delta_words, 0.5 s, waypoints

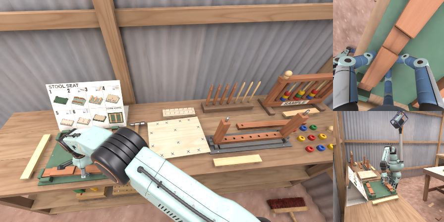R -399 752 287, -11 99 -3, -13 2 99, 40, tips 0 -38 145, 17 13 143, -21 11 144. Base. Head -5 48. Camera 1564, 0 74 67, 100 0 0

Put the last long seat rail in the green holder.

R up 3 near 2 tipright 2 close 15t500525491i504484498m504486495 B500500500
